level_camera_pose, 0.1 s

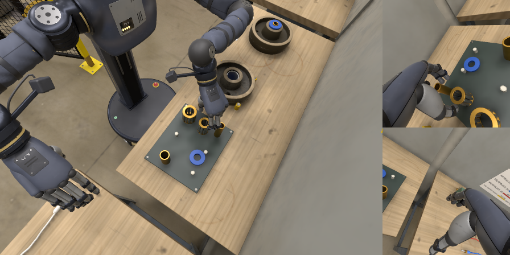R -232 469 82, 0 100 0, 74 0 -67, 96, tips 15 -12 123, 21 106 124, 4 106 125, -13 107 122, -28 104 102. L 85 620 305, 0 100 0, -46 0 89, 56, tips 15 -11 124, 24 -82 125, 6 -82 126, -10 -40 66, -21 -39 59. Camera 1581, 5 92 39, 100 -5 0
R442617270500600500574500433096t500500500i500500500m500500500r500500500l500500500 L521655326500600500454500589056t500500500i500500500m500500500r500500500l500500500

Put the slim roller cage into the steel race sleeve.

L521656326500600500454500589056t500501500m500501500
